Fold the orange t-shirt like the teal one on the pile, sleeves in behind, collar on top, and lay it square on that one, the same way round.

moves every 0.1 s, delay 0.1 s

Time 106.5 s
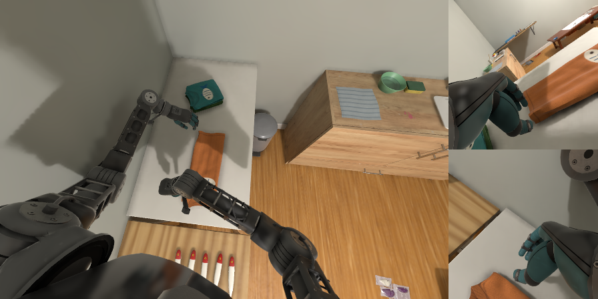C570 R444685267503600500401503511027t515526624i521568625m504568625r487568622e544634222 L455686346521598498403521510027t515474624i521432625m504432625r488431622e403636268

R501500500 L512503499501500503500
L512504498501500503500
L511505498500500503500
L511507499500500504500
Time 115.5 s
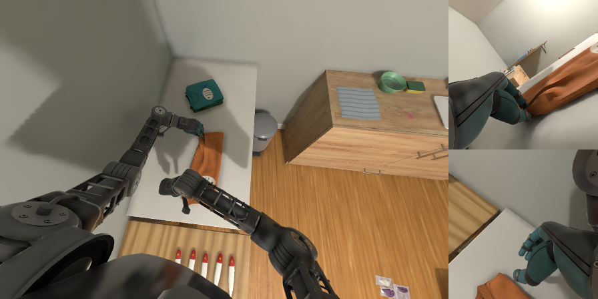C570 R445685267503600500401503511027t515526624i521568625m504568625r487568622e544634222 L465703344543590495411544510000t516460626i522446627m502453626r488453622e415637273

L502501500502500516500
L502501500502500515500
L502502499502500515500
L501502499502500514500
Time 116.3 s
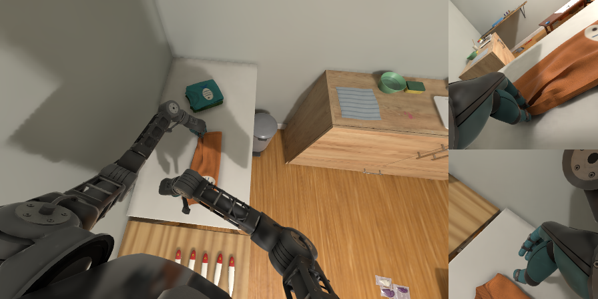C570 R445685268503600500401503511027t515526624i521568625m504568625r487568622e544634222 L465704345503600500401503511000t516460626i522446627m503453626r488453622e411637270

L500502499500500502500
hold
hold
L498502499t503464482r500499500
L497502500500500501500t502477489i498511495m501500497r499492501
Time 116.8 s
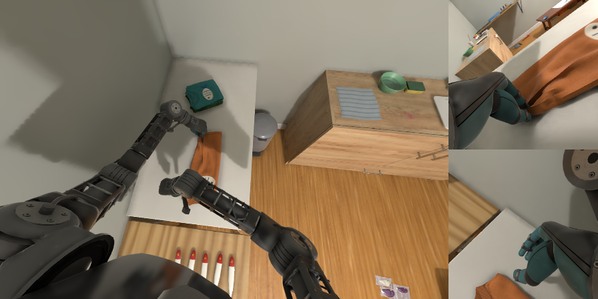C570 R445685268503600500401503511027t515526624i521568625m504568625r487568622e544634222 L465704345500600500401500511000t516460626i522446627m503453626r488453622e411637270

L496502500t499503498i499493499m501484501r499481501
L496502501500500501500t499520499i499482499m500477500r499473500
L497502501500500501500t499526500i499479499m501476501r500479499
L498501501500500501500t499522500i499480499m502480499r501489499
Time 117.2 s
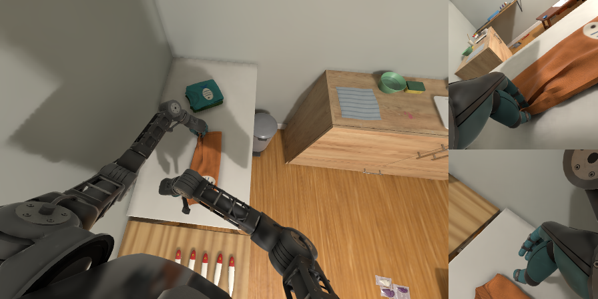C570 R444685267503600500401503511027t515526624i521568625m504568625r487568622e544634222 L464704345499600500401499511008t516463624i521440626m503441625r487436623e411637270

L498501500500500501500t500509500i500485499m503484499r501495499
L497501500500500501500t500501500i500491499m502489499
L497501501500500501500i500495499
L497500501500500502500i500499500
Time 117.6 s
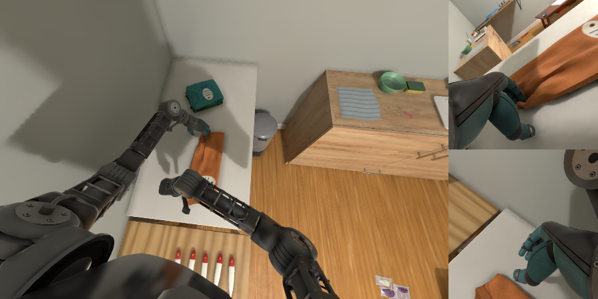C570 R445685267503600500401503511027t515526624i521568625m504568625r487568622e544634222 L463704345497600501401497510050t515484624i521418625m505419624r488424621e410637271

L498500501i500501500m500500501
L498500501i500503501m500502501
L497500501500500501500i500505501m499503501
L496501502500500502500i499506501m499504501
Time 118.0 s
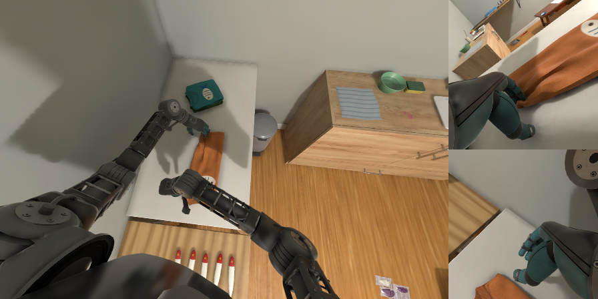C570 R445685267503600500401503511027t515526624i521568625m504568625r487568622e544634222 L462704346495600501401495511050t515483625i521417624m505418625r488423621e410637271

L497501502i499506500m499504500
L497501501i499505500m500504500
L498501500500500501500i500504500m500503500
Li500503500
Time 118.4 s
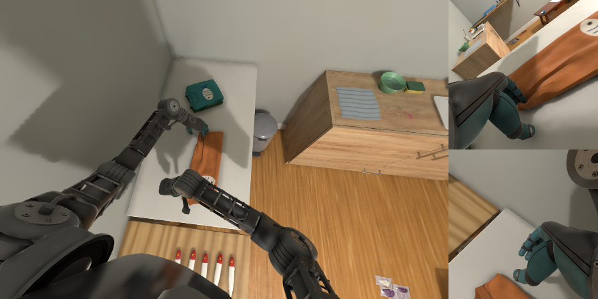C570 R445685268503600500401503511027t515526624i521568625m504568625r487568622e544634222 L460704347494600501401494511045t515483625i521423625m504423625r488423621e410636272

hold
Li500502500
hold
L500499500
L500497500
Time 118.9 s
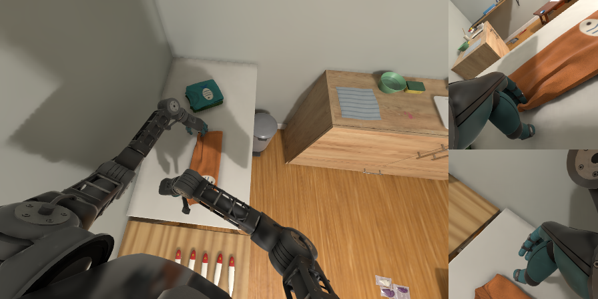C570 R445685268503600500401503511027t515526624i521568625m504568625r487568622e544634222 L460704347493600500401493511043t515483625i521425625m504425625r488423621e410636272

L499494500m500499501
L500492500i501500500
L500491500i500498500
L500492500
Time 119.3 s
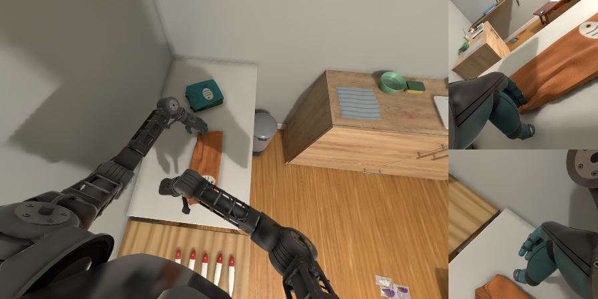C570 R444685267503600500401503511027t515526624i521568625m504568625r487568622e544634222 L460701347493600501401493511042t515482625i521426625m504424626r488423621e409636271

L500492500m500500499
L500492500
L500493500
L500495500
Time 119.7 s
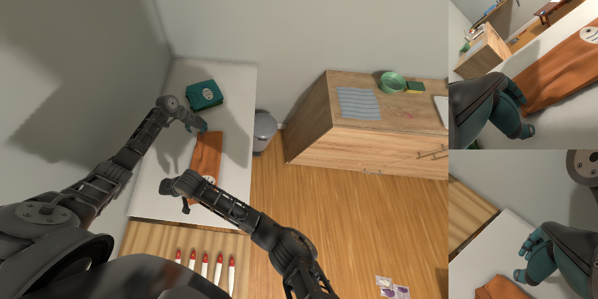C570 R445685267503600500401503511027t515526624i521568625m504568625r487568622e544634222 L460698346493600501401493510043t515482625i521424625m504424625r488423621e408636271

hold
hold
hold
Rt500499500i500502500
Rt500491502i501511502m500506501r500495497
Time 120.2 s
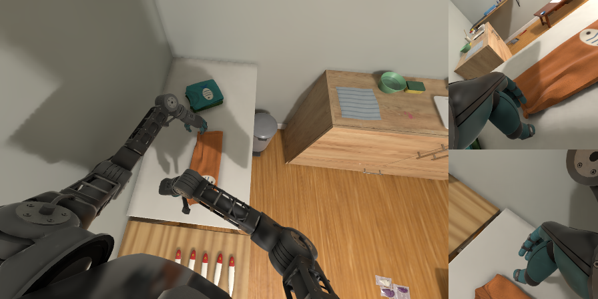C570 R445685267503600500401503511027t515526624i521568625m504568625r487568622e544634222 L460697346493600501401493511043t515482625i521424625m504424625r488423621e407636271

Rt499478502i502522502m501519502r501481485
Rt500469500i502532499m502527502r502471464
Rt500472498m502528500r503479454
Rt501482497i501515497m502521498r501492462
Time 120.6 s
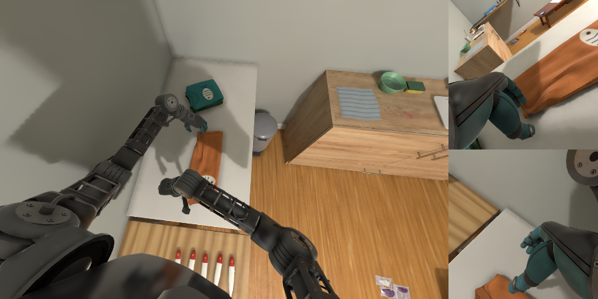C570 R445685267503600500401503511078t515500626i523597627m505590628r489542595e544634222 L460697346493600501401493511043t515482625i521424625m504424625r488423621e407636271

hold
Rr500501493
hold
Lt500501500i500498500
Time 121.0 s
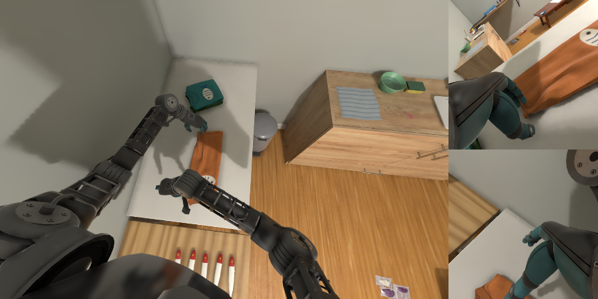C570 R445685267503600500401503511096t516488623i523604625m507606626r490540566e544634222 L460697346493600501401493511043t515482625i521424625m504424625r488423621e407636271

Lt500507501i501491502m500495501r500506498
Lt500517501i502481502m501485502r501525487
Lt500523500i502479500m502476501r502535467
Lt500523497i502481497m502476499r502528452
Lt500514497r502512460
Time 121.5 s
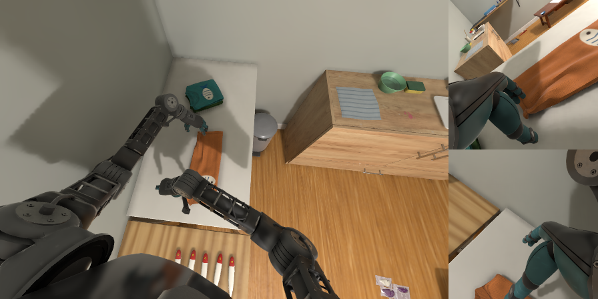C570 R445685267503600500401503511096t516488623i523604625m507606626r490540566e544634222 L460697346493600501401493511076t515498626i523405627m505409627r488448607e407636271

Lr501502482
Lr500500494
Lr500499497
Lr500499497
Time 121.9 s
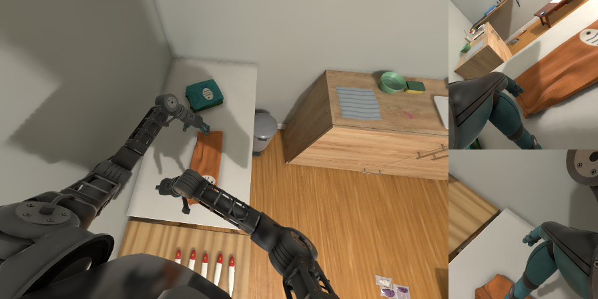C570 R445685267503600500401503511096t516488623i523604625m507606626r490540566e544634222 L460697346493600501401493511096t515512623i524395624m506394625r490461569e407636271

hold
hold
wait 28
R504500503500504501500t499504501i500498501m500498500 L502497498500497500500t500496501i500503501m500502500
R509500506499508501500t499508502i500495501m500495500 L503495495499494499500t500492501i500507501m500505500
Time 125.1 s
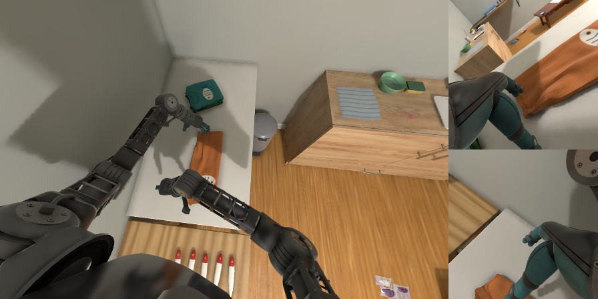C570 R445685268503600500401503511096t516488623i523604625m507606626r490540566e544634222 L460697346493600500401493510096t515512623i524395624m506394625r490460566e407636271

R513501507499510501500t500507501 L504495493499493499500t500493501m500505500
R513500507499510501500i500496500m500496500e514499500 L504495494499492499500i500504500m500505500
R514500508499511501500t500501500i500501500m499500500e518495504 L504494494499492499500t500496501m500502500
R515500510499512501500t500505501i500498500m500497500r500500499e515497500 L505494493499491498500t500500501m500503500
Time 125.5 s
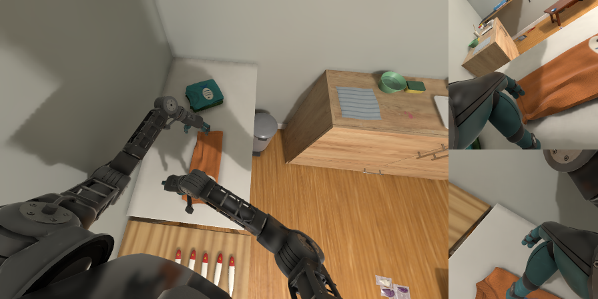C570 R450685271501600498403502526089t515496624i523598626m506601626r490540566e549634220 L462694344495600498400495499088t515504624i524402625m506400625r490460566e406637268

R516500510498513502500t499500500i500499500r500500499 L505494492498490498500t500501500
R515500509498513502500t500504501i500499500m500498500 L504495491498490499500
R516501511499514502500t500508501i500498500m500497500r500500498 L504495492499490499500
R516500511498514502500t500498500i500501500m500499500r500500501 L504494491499490498500
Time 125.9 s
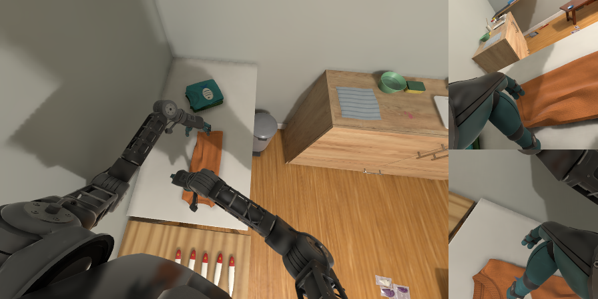C570 R456685275498600495410500544085t515499625i523598626m506599626r490540565e554634218 L464692340497600496401497485087t515505625i524402625m506402625r490460566e405639262

R517500511498515502500t500495499r500500501 L503495490498489498500
R517500512498515501500m500501500 L503496490498489498500e503506482
R517500512498515501500i500500499 L503497490498489499500
R517500513499515502500 L502497490498488499500
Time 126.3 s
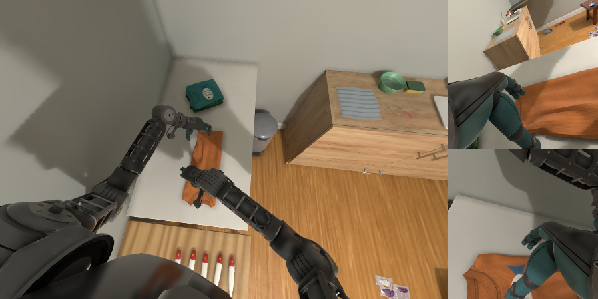C570 R463685280494600493422500563087t515496625i523598626m506598626r490540566e557636214 L466689336501600493405499469088t515505624i524402625m506402625r490460566e405641255

R517501513499516502500 L501498490498488498500
R516501513498516502500 L500499490498488498500
R515500513499516502500 L499499489498488498500
R515501513499516502500 L498500489499487498500
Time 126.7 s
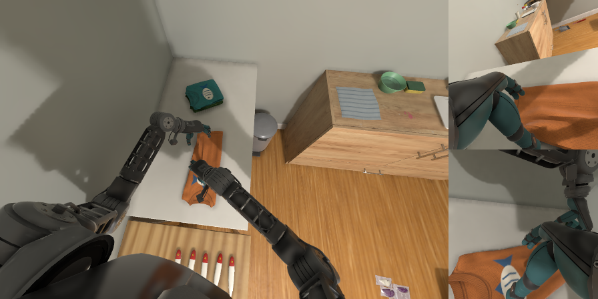C570 R470686286488599492439499579088t515495625i523598625m506598626r490540566e558638210 L466689331505599491412500452088t515505624i524402625m506402625r490460566e406643247

R515503512499516502500 L498501488499487498500
R515505512500516502500 L499501488499487498500
R514505513501516503500 L498501489499487498500e499501478
R513507512500516503500 L498501489499487498500e493498480
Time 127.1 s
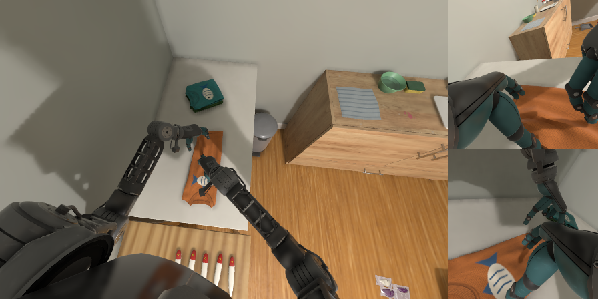C570 R477687291483598494460498592088t515495625i523598625m506598626r490540566e557640205 L466689326510599491423502436088t515505624i524402625m506402625r490460566e407644236

R512508512500516503500 L497502488499487499500e496498480
R512508512500515502500 L497502488499487499500e496497480
R512508511500514502500 L498502488499487498500e493496482
R510508511500513502500 L497502489499488498500e491495483
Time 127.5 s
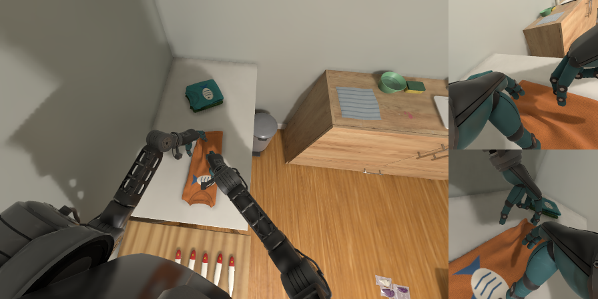C570 R482690297478598498482498598088t515495625i523598625m506598626r490540566e554642202 L465689321515599492438503422088t515505624i524402625m506402625r490460566e405644228

R509508511500512502500 L497503489499488498500e491495484
R509508510500512502500 L498504488499488498500e492494484
R508508509500511502500 L497504488499489498500e493494484
R506507507500509501500 L497504489499489498500e495495485
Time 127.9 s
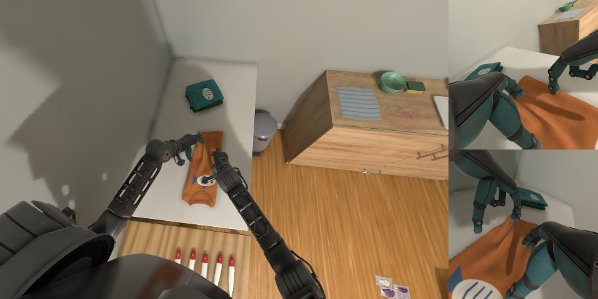C570 R486693301475597502499498600088t515495625i523598625m506598626r490540566e550643200 L464690317519598493451503413088t515505624i524402625m506402625r490460566e401641220

R504503505501506500500 L497504489499489499500e495495486
R502501502 L497504489499489499500e495494487
R500500500500500500500 L496505490499490498500e496494487
L497505491499491498500e497495488
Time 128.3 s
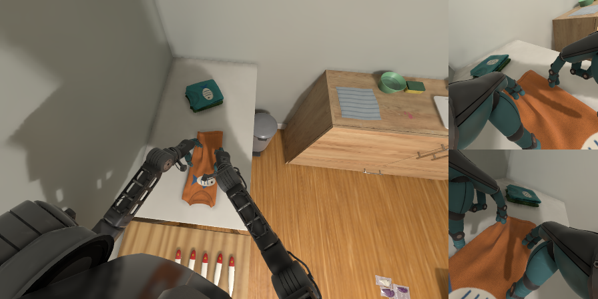C570 R487695303474597505508497600088t515495625i523598625m506598626r490540566e547644199 L463692312522597495466503406088t515505624i524402625m506402625r490460566e399639214

R500500500 L497505491499491499500e500496487
L497504491500491499500e503497486
L497505491500492499500e504497486
L497504492499493499500e503497489
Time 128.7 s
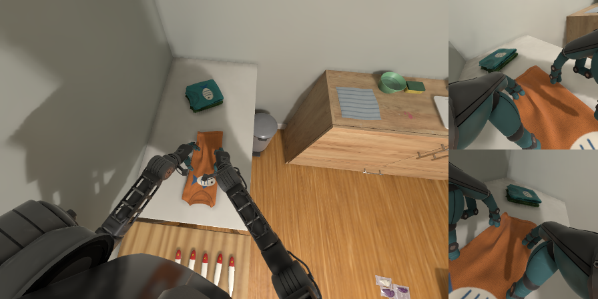C570 R487695303474597504507498600088t515495625i523598625m506598626r490540566e547644199 L461694308525597498481503402088t515505624i524402625m506402625r490460566e399637209

hold
L500501499500499500500
hold
hold
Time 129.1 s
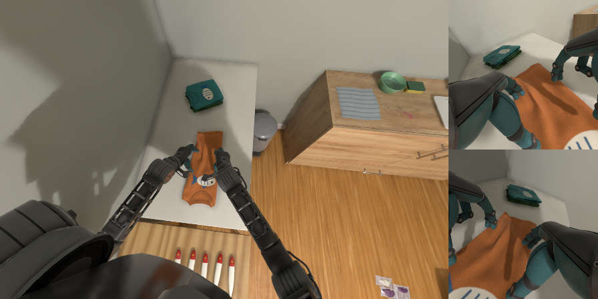C570 R487695303474597504507498600088t515495625i523598625m506598626r490540566e547644199 L461695306526597498486502401088t515505624i524402625m506402625r490460566e400636206

hold
hold
hold
L500500501
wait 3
R500502500 L500502500e497500502
